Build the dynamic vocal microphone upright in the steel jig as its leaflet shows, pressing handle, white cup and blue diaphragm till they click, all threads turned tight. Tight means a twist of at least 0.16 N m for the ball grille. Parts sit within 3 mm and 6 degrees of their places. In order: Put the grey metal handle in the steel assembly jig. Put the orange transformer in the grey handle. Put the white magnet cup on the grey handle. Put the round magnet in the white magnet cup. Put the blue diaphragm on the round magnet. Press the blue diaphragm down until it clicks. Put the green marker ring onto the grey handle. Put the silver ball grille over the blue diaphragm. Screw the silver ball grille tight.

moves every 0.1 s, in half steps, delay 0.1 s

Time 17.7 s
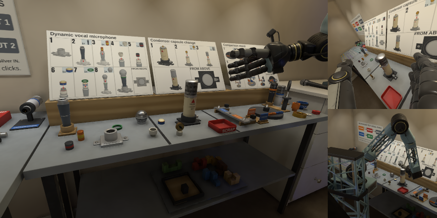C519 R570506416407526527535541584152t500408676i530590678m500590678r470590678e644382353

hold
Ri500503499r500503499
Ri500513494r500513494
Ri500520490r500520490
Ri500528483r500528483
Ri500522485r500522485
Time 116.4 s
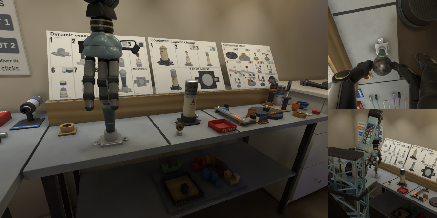C519 R457530373500600500513500401045t500464676i530594676m500532678r470595676e539383346

R500502500499602498500
R500502500499604498500
R502502499502604499500
R502502499502604499500
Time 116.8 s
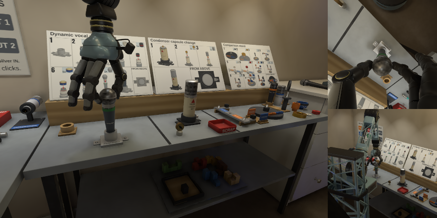C519 R457531374500600499446500416045t500464676i530594676m500532678r470595676e534382339

R502502499500604500500
R499502498500602500500
R501502497500602500500
R499502498500604500500e469502454
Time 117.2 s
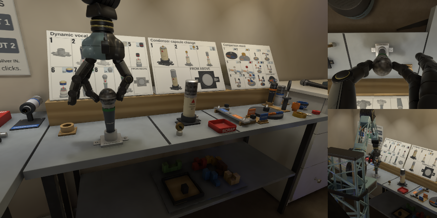C519 R457531374500600500403500477045t500464676i530594676m500533678r470595676e529381330

R499502498500604500500
R499502498499602498500
R499502498499602498500
R499502498500604500500
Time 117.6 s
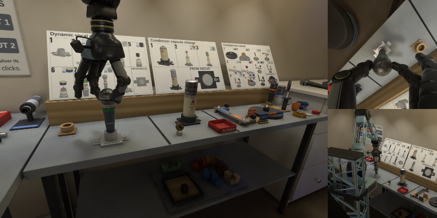C519 R458531374500600500413500550045t500464676i530594676m500532678r470595676e523381322

R499502498502604499500
R499502498502602499500
R497502499500602500500
R497502499500604500500
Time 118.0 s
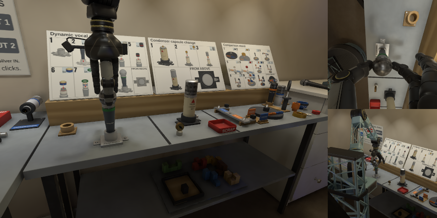C519 R458531374500600500471500596045t500464676i530594676m500532678r470595676e517383314

R497502499500604500500e467518455
R497502499500600500500
R497502499500598500500
R498502501500598500500
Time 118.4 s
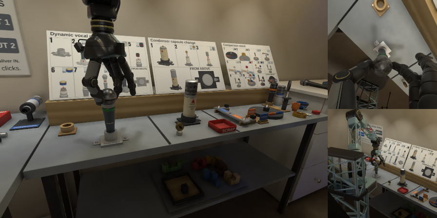C519 R458531373500600500545500590045t500465676i530594676m500533678r470595676e512386305

R498502501500598500500
R498502501500598500500
R498502501500598500500
R498502501502598499500e465532456
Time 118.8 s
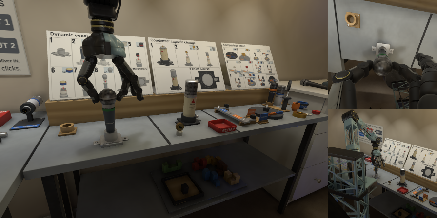C519 R458531373500600500593500538045t500465676i530594676m500533678r470595676e506390297

R498502501500600500500
R498502501500598500500
R499504503500596500500
R499502503500592500500
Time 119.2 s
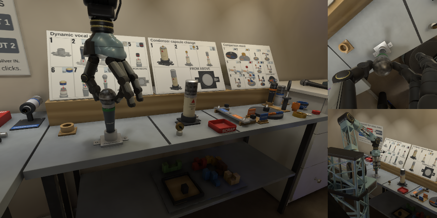C519 R457531373500600500594500467045t500465676i530594676m500533678r470595676e500396289

R500502500500578500500e475532469
R501502502500560500500
R500502500500534500500
hold
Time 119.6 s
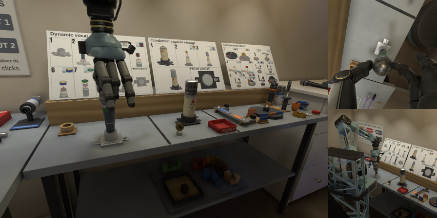C519 R457531373500600500561500421045t500465676i530594676m500533678r470595676e495402283

hold
Rt500509498m500485497
Rt500503499m500495499
Rt500499500m500501500
hold
Rt500499500
Rt500499500m500501500
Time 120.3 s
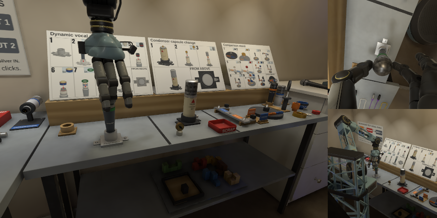C519 R457531373500600500557500418048t500463676i530594676m500535678r470595676e495402282

Rt500497500i500504498m500503500r500504498
Rt500493500i500512494m500507500r500513494
Rt500492500i500516491m500506500r500517491
Rt500495500i500520488m500504500r500516490
Rr500516489
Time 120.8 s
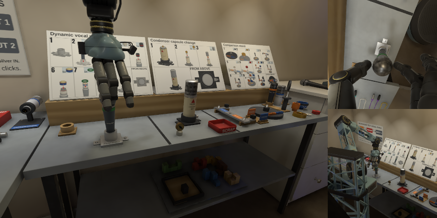C519 R457531373500600500557500418060t500457676i530607669m500541678r470608669e495402282

Ri500510493r500513490
Ri500508494r500509493
Rr500503497
Ri500505496r500505496
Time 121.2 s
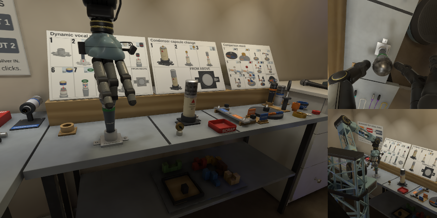C519 R457531373500600500557500418062t500456676i530621660m500542678r470621661e495402282

R500496500
R500492500500496500500
R500494500500478500500r500501499
R500498500500454500500
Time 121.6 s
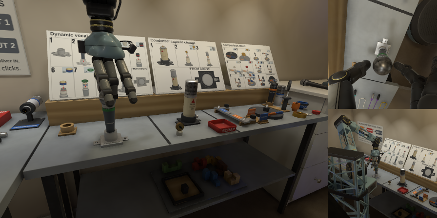C519 R457530373500600500560500420062t500456676i530624657m500542678r470625657e495402282

R501498502500430500500
R501498502500414500500
R500500500500406500500
R500500500500404500500
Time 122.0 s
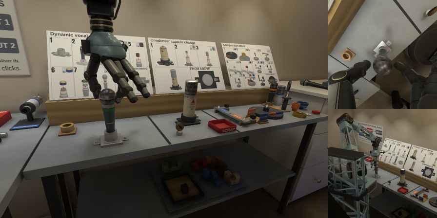C519 R457530373500600500592500461062t500456676i530624657m500542678r470625657e499397287

R502498499500404500500e525474531
R502498499500402500500
R500500500500402500500
R500500500500402500500
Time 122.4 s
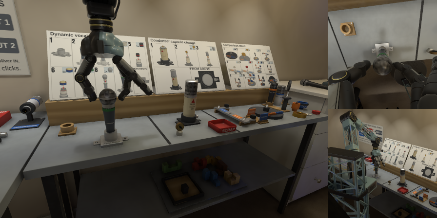C519 R457530373500600500595500532062t500456676i530624657m500542678r470625657e504391294

R500500500498400501500
R500500500498400501500
R501498502500402500500
R502498499500402500500
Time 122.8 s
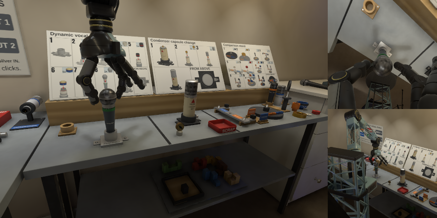C519 R457530374500600500549500587062t500456676i530624657m500542678r470625657e510387303

R501500497498400501500e525486535
R501500502498400501500
R500500500500400500500
R500498500500402500500
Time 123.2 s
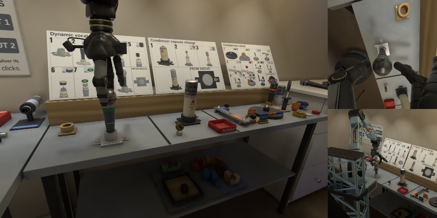C519 R457530374501600500478500598062t500456676i530624657m500542678r470625657e516384311

R502498499498402501500
R501500502498400501500
R501500502498398501500
R500500500500398500500
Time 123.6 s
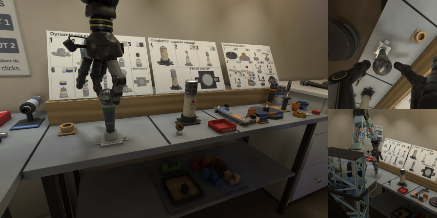C519 R457530374500600500418500558062t500456676i530624657m500542678r470625657e521382319

R502500499500396500500
R502500499500396500500
R500500500498396501500e523500536
R500500500498396501500
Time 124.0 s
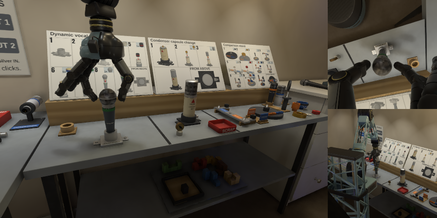C519 R457530373500600501401500485062t500456676i530624657m500542678r470625657e527381328

R500500500500396500500
R501498502500396500500
R500500500498398501500
R500500500498400501500
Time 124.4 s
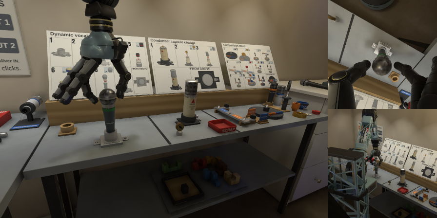C519 R457530373500600500439500421062t500456676i530624657m500542678r470625657e532381335

R500500500500402500500
R500500500500402500500
R500500500500400500500
R501500502498400501500
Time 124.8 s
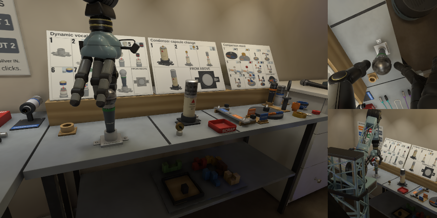C519 R457530373500600500508500400062t500456676i530624657m500542678r470625657e537383344

R500500500498400501500e523512536
R500502500500402500500
R499500498500404500500
R502500499500420500500
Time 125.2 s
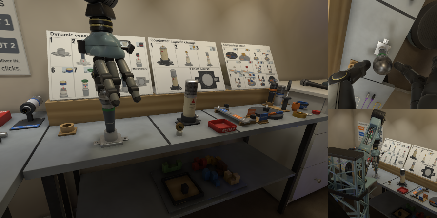C519 R457530373500600500572500431062t500456676i530624657m500542678r470625657e542385352

R501500502498440501500e523516536
R499500498498466501500
R500500500
hold
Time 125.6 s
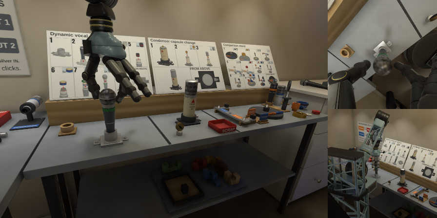C519 R457530374500600500593500463062t500456676i530624657m500542678r470625657e546388359

hold
R501500502t500502500m500498500
R501498502t500505500m500495500
hold
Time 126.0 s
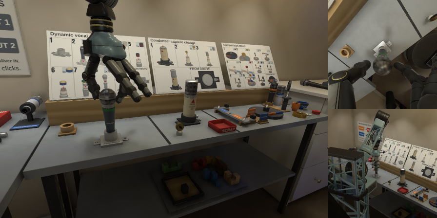C519 R457530374500600500593500462061t500457676i530624657m500541678r470625657e546388359

Rt500505500m500495500
Rt500505500m500495500
Rt500505500m500495500
Rt500505500m500499500
Rt500501500m500498500
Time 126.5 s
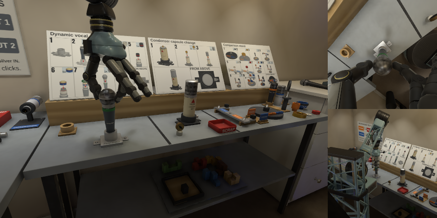C519 R457530374500600500593500462049t500463676i530624657m500535678r470625657e546388359

Rt500504499i500498502m500491498r500497503
Rt500509498i500493506m500484496r500493506
Rt500511497m500480495r500493506
R500500500500504500500t500511497i500492506r500492506
R500500500502524499500t500512497i500492506m500481495r500492506
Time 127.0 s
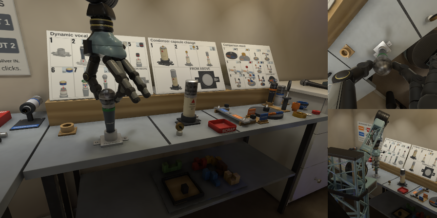C519 R457530374500600500593500462046t500464676i530619661m500534678r470619662e546388359

R500500500502548499500i500492506r500492506
R500500500500572500500i500492505r500492505
R500500500500588500500i500492505r500492505
R500500500500598500500i500492505r500492505
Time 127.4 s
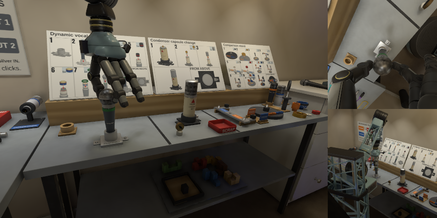C519 R457530374500600500576500435046t500465676i530610668m500534678r470610668e544387355

R500500500500602500500i500492505r500492505
R500500500500604500500i500492504
R500500500502604499500
R500500500502602499500
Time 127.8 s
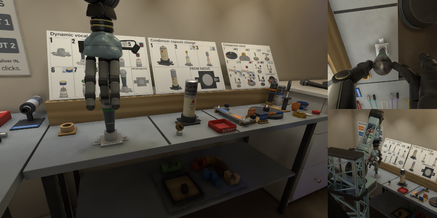C519 R457530374500600499513499401046t500465676i530600674m500534678r470601674e539384347

R500500500502602499500i500496501
R500500500500604500500
R499500498500604500500
R499500498500602500500
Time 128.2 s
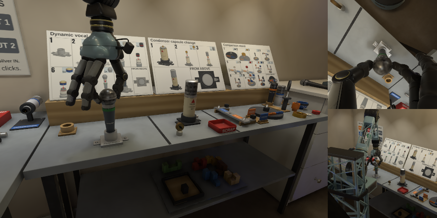C519 R457530374500600500441500419046t500465676i530595676m500534678r470600675e534382339

R499500498500602500500
R500500500500602500500
R500498500502604499500
R499500498502604499500
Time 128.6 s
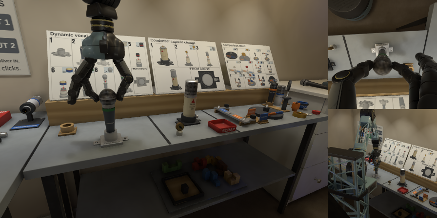C519 R458530374500600500402500481046t500464676i530594676m500534678r470600675e529381331

R499500498500602500500
R499498498500602500500e470504458
R497500499500602500500
R497500499500604500500
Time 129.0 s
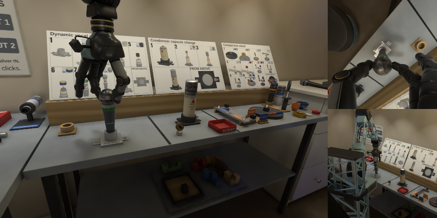C519 R458530374500600500416500554046t500464676i530594676m500534678r470600675e524381322

R500500500500604500500
R497500499500602500500
R497500499500602500500
R498500501500602500500
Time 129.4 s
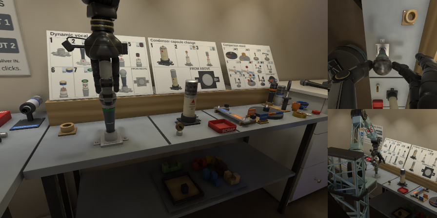C519 R458530374500600500476500597046t500464676i530594676m500534678r470600675e518382314

R497500499500602500500e468516452
R497500499500602500500
R497500499500600500500
R498498501500598500500
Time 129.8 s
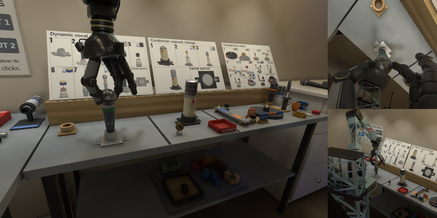C519 R458530373500600500549500587046t500465676i530594676m500534678r470600675e512386305

R498500501499598498500
R498500501500598500500
R498498501500598500500
R500500500500598500500
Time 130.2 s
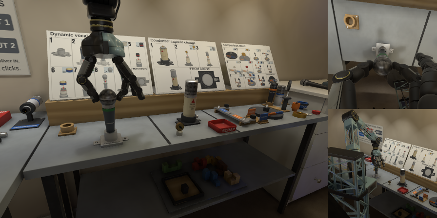C519 R457531373500600500594500533046t500465676i530594676m500534678r470600675e506390297

R498500501500598500500
R500498500500596500500e470530458
R500498500500588500500
R500500500502572499500
